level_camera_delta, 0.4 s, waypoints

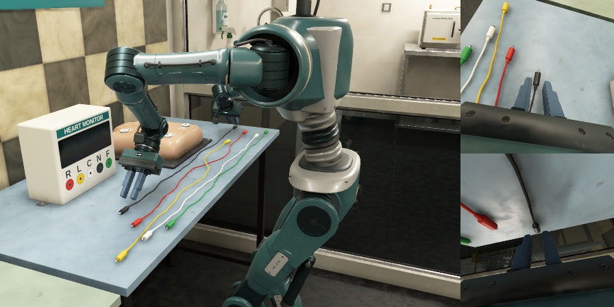R 16 498 1759, 24 72 65, -93 -1 36, 20. L -267 497 1033, -26 70 -66, -93 0 36, 20. Base. Camera 538, 0 35 94, 100 -1 0

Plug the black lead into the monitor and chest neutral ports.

R507527517500500500500 L493528482500499501500 B500500500
